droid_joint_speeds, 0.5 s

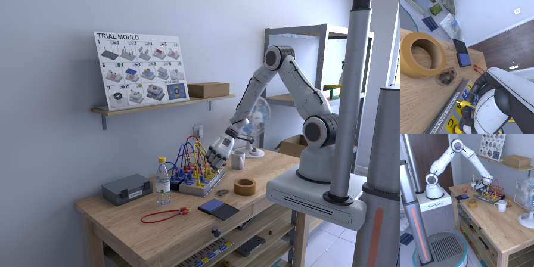R joints 18 38 107 -108 -69 16, 588 -2 79, 44 18 -88, -44 90 -3, 0, tips 24 51 153, 26 80 156, 9 62 91, -14 58 81, -31 59 73. Torso joints 554. Base. Camera -319 1084 641, 66 -71 -25, -74 -68 0

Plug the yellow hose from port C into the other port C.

[0.16, 0.29, -0.63, 0.04, -0.91, 0.05, 1.00, 0.000, 0.000, 0.000, 0.000, -0.003, -0.001, 0.000, 0.005, -0.003, -0.001, 0.006, -0.003, -0.001, 0.001, -0.002, 0.000, 0.000, 0.000, 0.000]
